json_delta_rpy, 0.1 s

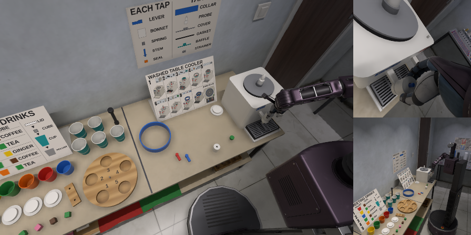R 435 -191 206, -10 14 -98, 56 -81 -18, 35, tips 13 13 105, 20 61 105, 6 62 105, -8 36 47, -18 35 43. Base. Camera 5 386 988, 52 -11 -85, -16 -99 2

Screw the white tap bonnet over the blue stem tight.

{"arm": {"position": {"x": 0.5, "y": 0.3, "z": -0.5}, "rotation": {"roll": 0.0, "pitch": 0.0, "yaw": 9.5}, "grip": 0.55, "index": {"index_x": 0.1, "index_y": 1.4, "index_z": -0.1}, "middle": {"middle_x": 0.0, "middle_y": 1.0, "middle_z": 0.0}, "ring": {"ring_x": 0.1, "ring_y": -0.2, "ring_z": 2.3}, "little": {"little_x": -0.1, "little_y": -0.5, "little_z": 1.0}}}
